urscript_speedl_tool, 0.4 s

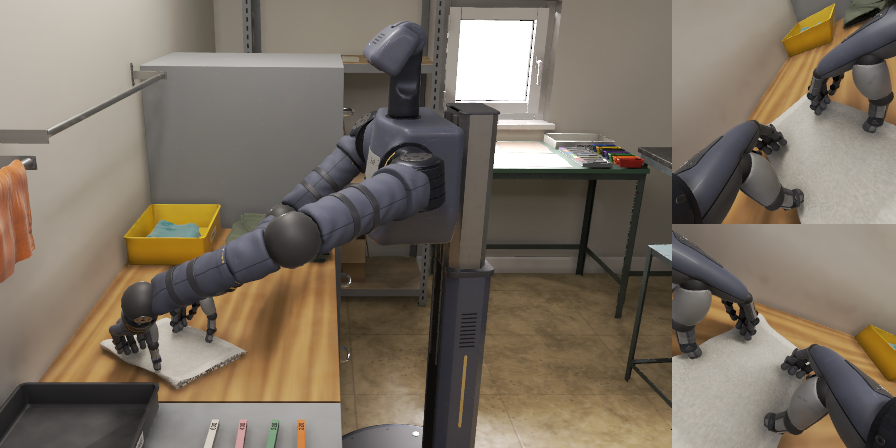R -308 705 1288, -15 98 -13, -91 -8 40, 67, tips 15 5 124, 22 88 125, 4 88 125, -12 89 122, -27 87 110. L -380 705 1190, 8 98 17, 63 8 -77, 68, tips 15 -5 124, 21 -88 125, 4 -88 125, -12 -88 121, -27 -87 110. Base. Camera 731, 0 33 94, 100 -1 0

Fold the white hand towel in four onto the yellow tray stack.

speedl(in_tool([0.000, 0.001, 0.009, 0.00, 0.00, 0.00]), a=5) # right
rq_move(75) # right
set_thumb([0.000, 0.000, 0.000]) # right
set_index([0.000, 0.000, 0.000]) # right
set_middle([0.000, 0.000, 0.000]) # right
set_ring([0.000, 0.000, 0.000]) # right
set_little([0.000, 0.000, 0.000]) # right
speedl(in_tool([0.000, 0.000, 0.010, 0.00, 0.00, 0.00]), a=5) # left
rq_move(75) # left
set_thumb([0.000, 0.000, 0.000]) # left
set_index([0.000, 0.000, 0.000]) # left
set_middle([0.000, 0.000, 0.000]) # left
set_ring([0.000, 0.000, 0.000]) # left
set_little([0.000, 0.000, 0.000]) # left
set_base([0.000, 0.000, 0.000])
